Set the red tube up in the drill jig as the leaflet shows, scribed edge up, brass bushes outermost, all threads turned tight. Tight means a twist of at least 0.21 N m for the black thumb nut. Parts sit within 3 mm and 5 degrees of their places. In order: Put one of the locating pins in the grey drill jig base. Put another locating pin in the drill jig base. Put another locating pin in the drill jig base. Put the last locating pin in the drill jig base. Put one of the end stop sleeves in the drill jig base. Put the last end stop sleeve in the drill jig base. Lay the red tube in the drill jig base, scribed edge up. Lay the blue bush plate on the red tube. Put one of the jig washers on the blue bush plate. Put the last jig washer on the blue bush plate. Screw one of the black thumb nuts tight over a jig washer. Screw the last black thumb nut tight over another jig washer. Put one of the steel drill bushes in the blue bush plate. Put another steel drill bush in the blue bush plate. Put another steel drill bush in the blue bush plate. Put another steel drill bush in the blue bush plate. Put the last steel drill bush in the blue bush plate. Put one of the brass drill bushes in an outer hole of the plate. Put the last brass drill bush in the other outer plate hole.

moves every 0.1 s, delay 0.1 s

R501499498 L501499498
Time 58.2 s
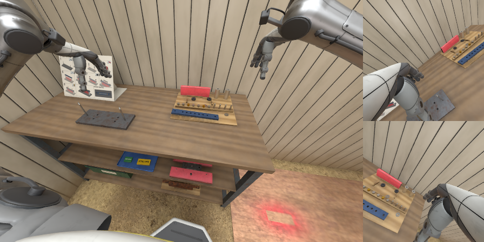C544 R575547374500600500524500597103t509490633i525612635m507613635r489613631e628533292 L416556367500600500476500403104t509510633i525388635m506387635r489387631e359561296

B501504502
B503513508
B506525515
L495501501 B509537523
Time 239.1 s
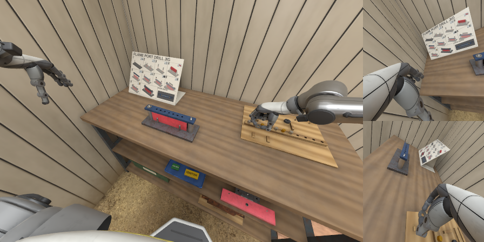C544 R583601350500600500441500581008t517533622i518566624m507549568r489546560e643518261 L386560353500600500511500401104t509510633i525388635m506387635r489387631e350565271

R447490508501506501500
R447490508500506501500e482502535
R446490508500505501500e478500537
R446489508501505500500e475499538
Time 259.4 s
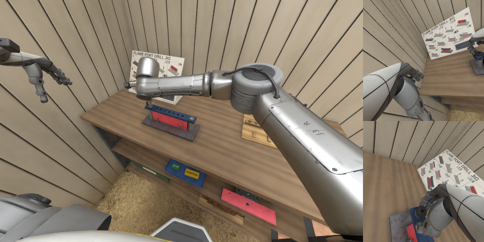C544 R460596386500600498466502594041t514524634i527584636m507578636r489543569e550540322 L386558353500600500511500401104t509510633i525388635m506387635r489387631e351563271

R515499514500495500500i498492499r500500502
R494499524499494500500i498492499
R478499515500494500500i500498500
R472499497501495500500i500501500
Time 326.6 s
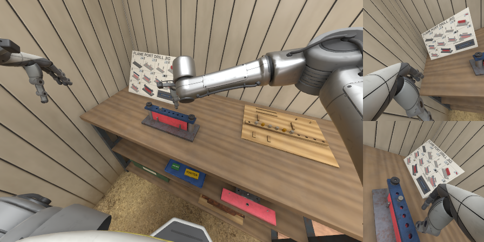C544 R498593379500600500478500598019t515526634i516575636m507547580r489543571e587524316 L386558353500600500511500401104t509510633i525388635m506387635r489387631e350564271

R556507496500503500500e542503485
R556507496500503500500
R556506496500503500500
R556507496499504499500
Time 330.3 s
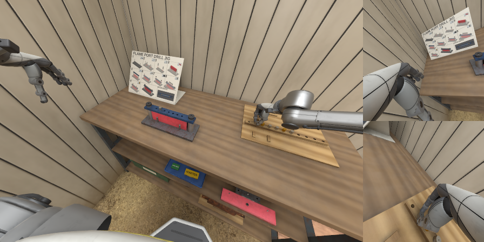C544 R606619374500600500498500600002t516536634i518563635m507547576r489543568e643537273 L386558353500600500511500401104t509510633i525388635m506387635r489387631e350564271

R501497499t501510497i501489496m500500497r500500497
R501494499t501510497m500500497r500501497
R500489498t501510497m500500497r500501497
R500485498
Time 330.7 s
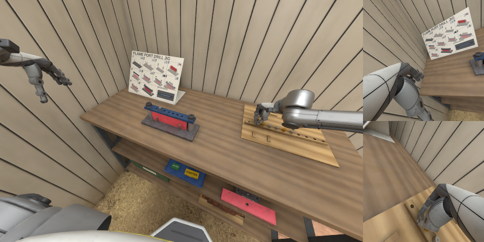C544 R606618374500600500498500600002t516536634i517563635m507547573r489544564e643536272 L386558353500600500511500401104t509510633i525388635m506387635r489387631e350564271

R497481499t501511497m500500497r500501497e497487501
R491476500e495484503
R479475500500499500500t501511497m500500497r500501498e493484506
R465477500
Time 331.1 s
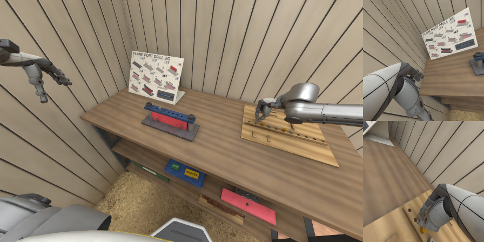C544 R603609374500600500498500600002t516536634i517563635m507548570r489545561e641530273 L386558353500600500511500401104t509510633i525388635m506387635r489387631e350564271

R455481500499498500500t501511497m500501498r500501499
R450485500
R448489500500498500500
R447491501500498500500e480496526
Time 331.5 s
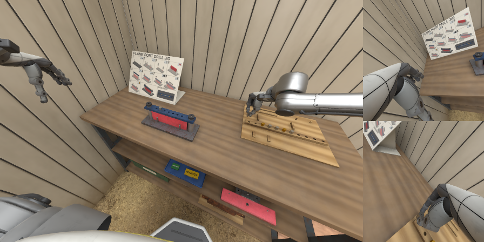C544 R584602375500600500496500600003t516536634i517563635m507549568r489546560e636527281 L386558353500600500511500401104t509510633i525388635m506387635r489387631e350564271

R447491501500498500500e478495527
R447491500500497500500e476496527
R448491500e474496527
R448492500500498501500e472497527
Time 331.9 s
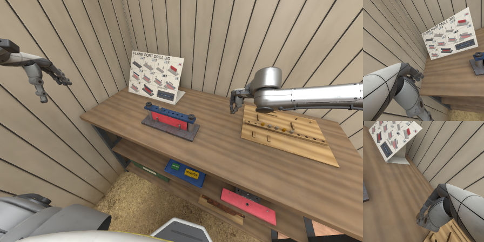C544 R561598376500600500492500600003t516536634i517563635m507549568r489546560e626525292 L386558353500600500511500401104t509510633i525388635m506387635r489387631e350564271

R448491501500497501500e469496527
R448492500500497500500e468497526
R448491500501497500500e465497525
R448491500e463497524
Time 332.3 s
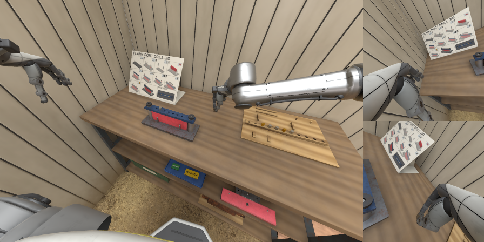C544 R538595376500600499489501599003t516536634i517563635m507549568r489546560e612523303 L386558353500600500511500401104t509510633i525388635m506387635r489387631e350564271

R448491500501498500500e461497523
R448491500500497501500e460496521
R448491501500497501500
R448491500
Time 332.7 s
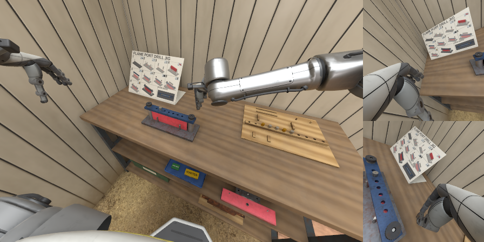C544 R516592377500600499485501599003t516536634i517562635m507549568r489546560e596521312 L386558353500600500511500401104t509510633i525388635m506387635r489387631e350564271

R448491500501498500500
R448491500501498500500e453497513
R449493500e453499511
R453497499501499500500e455502509
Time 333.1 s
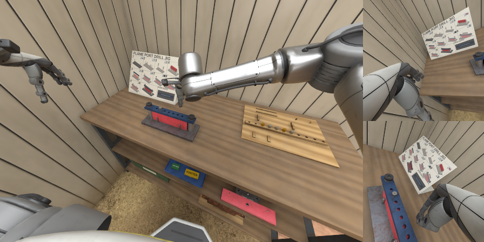C544 R493589378500600499483501599003t516536634i517562635m507549568r489546560e577520317 L386558353500600500511500401104t509510633i525388635m506387635r489387631e350563271

R463503499e464506507
R477509499e476509505
R490510499
R498505499
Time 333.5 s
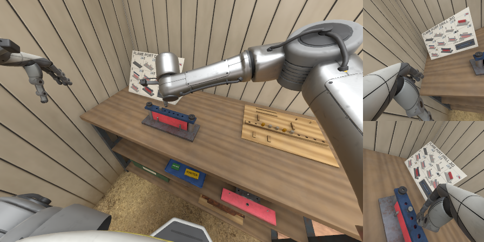C544 R480591378500600500482500598003t516536634i517562635m507549568r489546560e567522319 L386558353500600500511500401104t509510633i525388635m506387635r489387631e351563271

hold
hold
hold
R500500499
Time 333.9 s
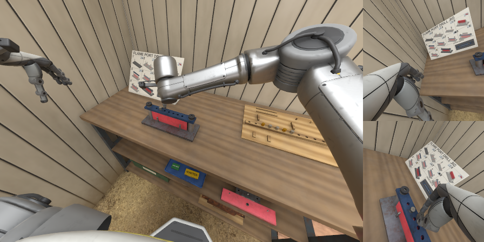C544 R479592378500600500482500598003t516536634i517562635m507549568r489546560e566523320 L386558353500600500511500401104t509510633i525388635m506387635r489387631e350563271

R501503500
R501504500
R501504499
R500504498
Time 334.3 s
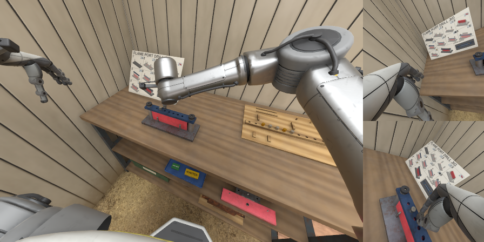C544 R479593378500600500482500598003t516536634i517562635m507549568r489546560e566524320 L386558353500600500511500401104t509510633i525388635m506387635r489387631e350563271

R500505498
R501504499500500501500
R501503499
R501502499
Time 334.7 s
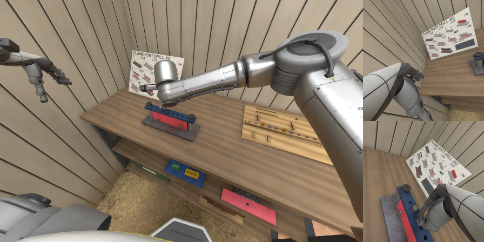C544 R479596378499600500482500598003t516536634i517562635m507549568r489546560e566526320 L386558353500600500511500401104t509510633i525388635m506387635r489387631e350563271

R501502498
R501502498
R501504499
R500504499
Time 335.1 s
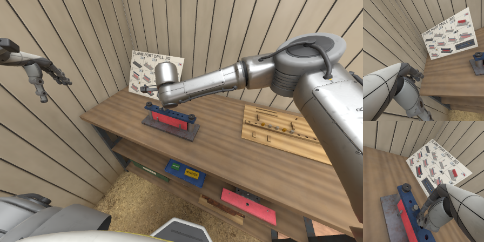C544 R479597378499600500482500598003t516536634i517562635m507549568r489546560e566527321 L386558353500600500511500401104t509510633i525388635m506387635r489387631e350563271

R501504499i502491497
R501503499
hold
hold
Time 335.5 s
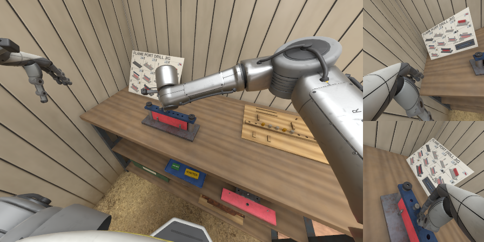C544 R479599378499600500482500598003t516536634i518562635m507549568r489546560e566528321 L386558353500600500511500401104t509510633i525388635m506387635r489387631e350563271

Rt501508498i500493498
R500499499500501500500t500502499i500498499
Rt500499500i500501500
hold
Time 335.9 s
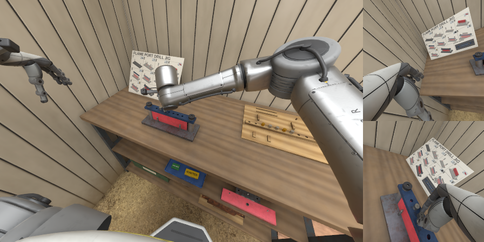C544 R479599378499600500483500599005t516535634i517563635m507549568r489546560e566528321 L386558353500600500511500401104t509510633i525388635m506387635r489387631e350563271

Ri500501500
Rt500499500i500501500
R501497498t500497500i500503500
R501495498t499493500i499508500m500500502r500499504
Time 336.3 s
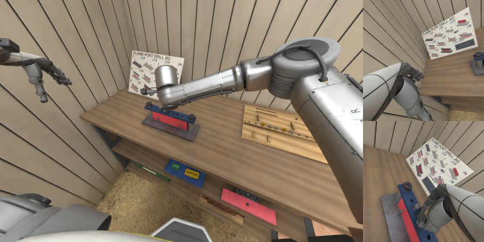C544 R479599378499600500483500599007t516533634i518565635m507549568r489546560e566528321 L386558353500600500511500401104t509510633i525388635m506387635r489387631e350563271

R501490499t499492500i499510500m500499508r500497506
R502486499t499495500m500499505r500497507
R508483498m500497505r500499506e504488497
R518483497500501500500m499498504r500500505e512487496
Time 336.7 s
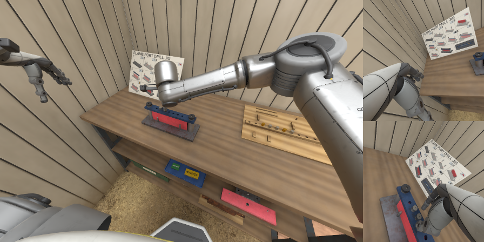C544 R480594378499600500483500599018t515526634i517575635m507547574r489543568e567524320 L386558353500600500511500401104t509510633i525388635m506387635r489387631e351563271

R533488496m499500506e526489494
R547495496500501500500r500500502
R554501495500502500500m500501502
R556504495499503500500m500501501
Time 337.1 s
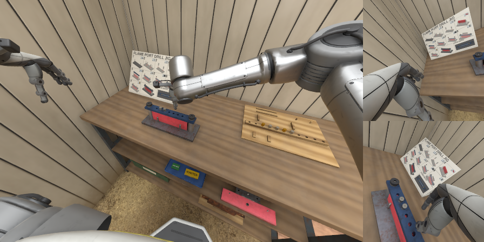C544 R497591377499600501485499599019t514526634i517575635m507546579r489543571e583522316 L386558353500600500511500401104t509510633i525388635m506387635r489387631e350563271

R555505495e543501486
R555505494499502499500e543500483
R556505494500503499500e541502482
R556505495500504500500e540503480
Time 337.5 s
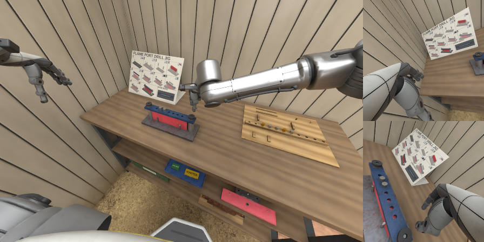C544 R521594375500600500489500599019t514526634i517575635m507547580r489543571e602522309 L386558353500600500511500401104t509510633i525388635m506387635r489387631e350564271

R556505495499504500500e538503478
R556505495499503500500e536503476
R556505494500503500500e535502474
R555504494500503500500e532503474
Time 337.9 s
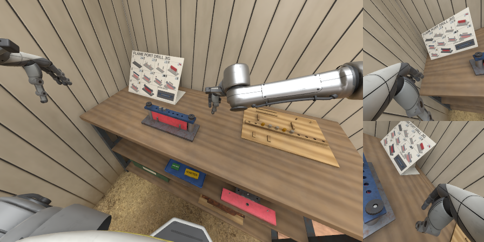C544 R544596373499600500494500600019t514526634i517575635m507547580r489543571e619523298 L386558353500600500511500401104t509510633i525388635m506387635r489387631e350564271

R556505495500504499500e530505474
R556505495500504499500e528504473
R556505494499503500500e526504472
R556505494499503500500e524503471
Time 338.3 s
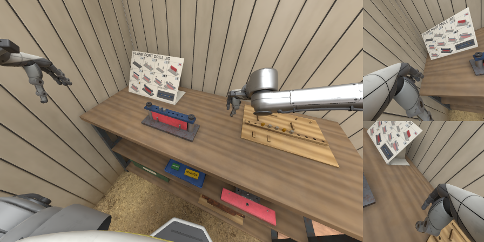C544 R568599371500600500499500600019t514526634i517575635m507547580r489543571e632525286 L386558353500600500511500401104t509510633i525388635m506387635r489387631e350564271

R556505495500503500500e521503472
R555505495500503500500e519503473
R555505495500503500500e517502474
R556505495500503500500e515502475
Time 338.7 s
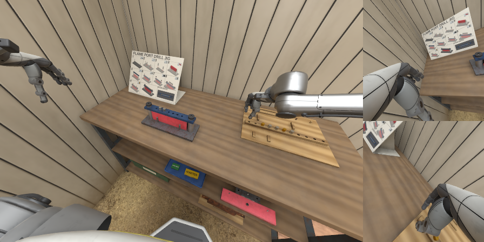C544 R591601370499600500503500600019t514526634i517575635m507547580r489543571e640526273 L386558353500600500511500401104t509510633i525388635m506387635r489387631e350564271

R556506494500503500500e513503476
R555508494e511504479
R549514495501502500500e509506484
R542518496
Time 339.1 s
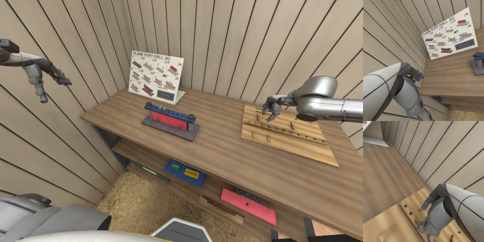C544 R613606368499600500506500600019t514526634i517575635m507547580r489543571e645527264 L386558353500600500511500401104t509510633i525388635m506387635r489387631e350564271

R528520497
R515519498500500499500
R505511499
R501504498
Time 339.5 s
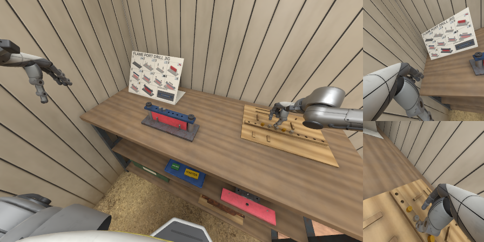C544 R621613367500600500507500600019t514526634i517575635m507547580r489543571e646531262 L386558353500600500511500401104t509510633i525388635m506387635r489387631e350564271

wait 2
R500499499
hold
R500499500
R499499500
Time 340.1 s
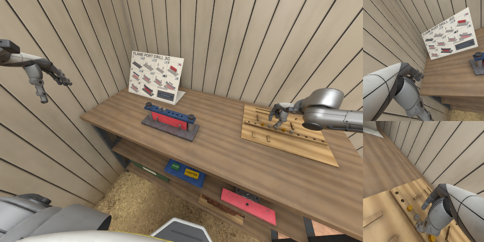C544 R621613367500600500507500600019t514526634i517575635m507547580r489543571e647531262 L386558353500600500511500401104t509510633i525388635m506387635r489387631e350564271

hold
hold
hold
R501505498t501504500i500497500
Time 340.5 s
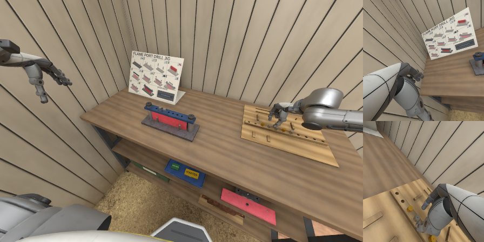C544 R621613367500600500507500600019t514526634i517575635m507547580r489543571e647531262 L386558353500600500511500401104t509510633i525388635m506387635r489387631e350564271

R501511498t501505500i500495500
R501512498t501505500
R501509499t501505500i500495500
R500507499i500495500
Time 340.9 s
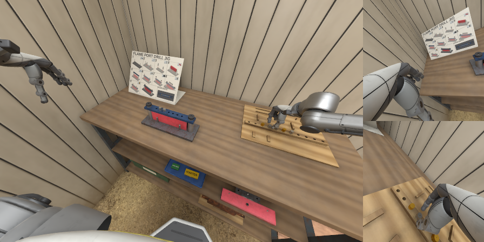C544 R621618367500600500507500600011t515532634i517570636m507547580r489543571e647534263 L386558353500600500511500401104t509510633i525388635m506387635r489387631e350564271

R500505499t501504500i500495500
Rt501504500i500495500
Rt501504500i500495500
Rt500504500i500494500
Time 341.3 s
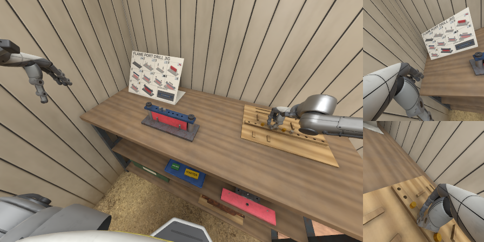C544 R621619367500600500507500600004t516536634i517565636m507547580r489543571e647535263 L386558353500600500511500401104t509510633i525388635m506387635r489387631e350564271

Rt500502499i500497499
Rt500506498i501493497m500500498r500500498
Rt501511496i502490496m500500496r500500497
Rt501512496i502490496r500500497
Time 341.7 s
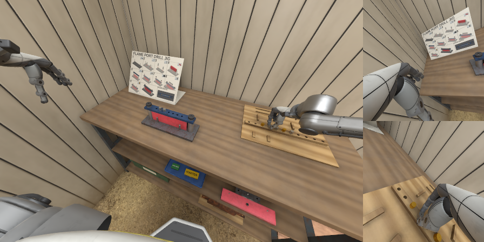C544 R621619367500600500507500600002t516536634i517563635m507547578r489543569e647535263 L386558353500600500511500401104t509510633i525388635m506387635r489387631e350564271

R500498499t501512497i502490497m500500497r500500497
R500495499t501511497m500500497r500500497
R500492499t501511497m500500497r500500497
R500488499t500510497i501489496m500500497r500501497
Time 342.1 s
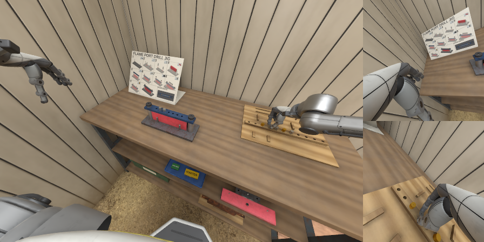C544 R621618367500600500507500600002t516537634i518563636m507548574r489543566e647534263 L386558353500600500511500401104t509510633i525388635m506387635r489387631e350564271

R499484499t501510497m500500497r500501497
R494478499t501511497m500500497r500501497
R486473500t501511497m500500497r500501497e495484503
R470474501500499500500t501511497m500500497
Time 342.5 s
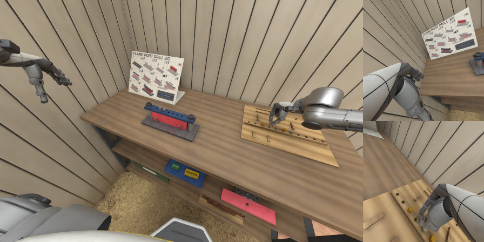C544 R618609367500600500507500600002t516537634i517563635m507548571r489545562e646529262 L386558353500600500511500401104t509510633i525388635m506387635r489387631e350564271

R456478502500498500500t501511497m500501497r500501499
R448484502499498500500t501511497r500501499
R445488502499497500500t501511497
R444491502500497500500t501511497e484496528
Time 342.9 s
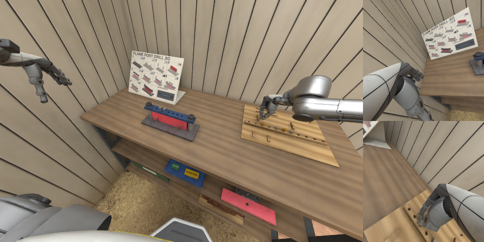C544 R598602369500600500504500600002t516537634i517563635m507549568r489546560e642527269 L386558353500600500511500401104t509510633i525388635m506387635r489387631e350564271

R444491502500497500500t501511497e482495529
R444491502500496500500t501511497e480495530
R444492502500496501500t501511497e478496531
R443492502500496501500t501511497e476496531
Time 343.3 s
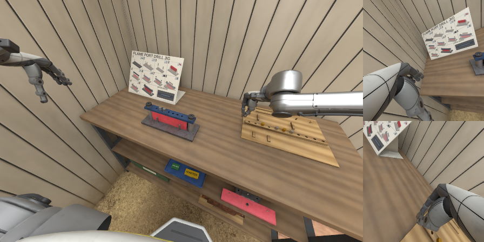C544 R574599370500600500499500600002t516537634i517563635m507549568r489546560e634524282 L386558353500600500511500401104t509510633i525388635m506387635r489387631e350564271

R444492502500496500500t501511497e473497532
R444491503500496500500t501511496e471497531
R445491503500496501500t501511496e467496531
R445491502501496501500t501511497e465497530
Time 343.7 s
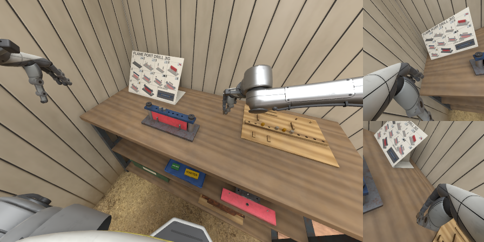C544 R549595372500600499493501600002t516537634i517563635m507549568r489546560e622522295 L386558353500600500511500401104t509510633i525388635m506387635r489387631e350564271

R444491501501496500500t501511497e463496529
R444492501500497500500t501511497e461497528
R444491502500497500500t501511497e459497526
R444491502501497501500t501511497e456497524
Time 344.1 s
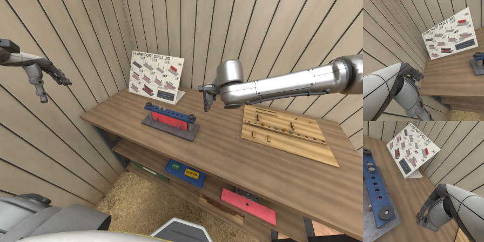C544 R525592373500600499488501599002t516537634i517563635m507549568r489546560e606520306 L386558353500600500511500401104t509510633i525388635m506387635r489387631e350564271

R445491502501497501500t501511497e456497521
R445491502501497500500t501511497e455498519
R445492502501497500500t501511497e452498517
R447494502t501511497
